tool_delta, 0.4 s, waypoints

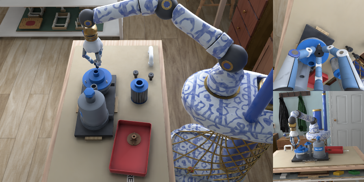R -199 902 901, 1 100 1, 100 -1 0, 22, tips 0 -18 146, 17 9 146, -17 10 145. Base. Camera 1874, 0 78 62, 100 0 0

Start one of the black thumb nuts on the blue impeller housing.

R501500505500500500485t500514493i481490489m517491490 B500500500
